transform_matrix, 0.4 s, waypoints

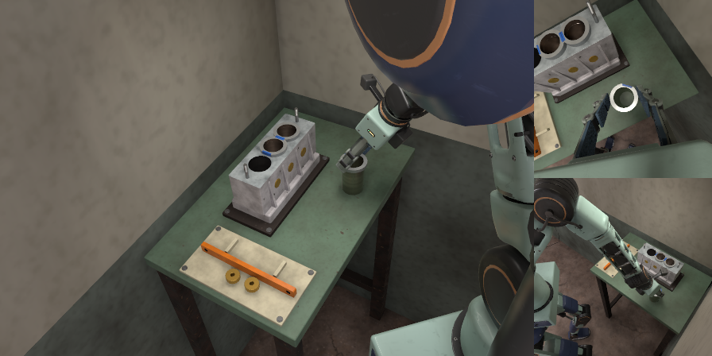R 545 16 904, 41 24 -88, 51 -86 0, 58. Base. Camera -188 311 1643, 70 -9 -71, -23 -97 -10
matrix: 0.757 0.511 0.408 0.545 0.451 -0.859 0.240 0.016 0.473 0.002 -0.881 0.904; gripper: 0.058
base: 0.000 0.000 0.000

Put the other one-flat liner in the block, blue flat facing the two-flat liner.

matrix: 0.862 0.220 0.456 0.549 0.195 -0.975 0.103 0.062 0.468 0.000 -0.884 1.017; gripper: 0.045
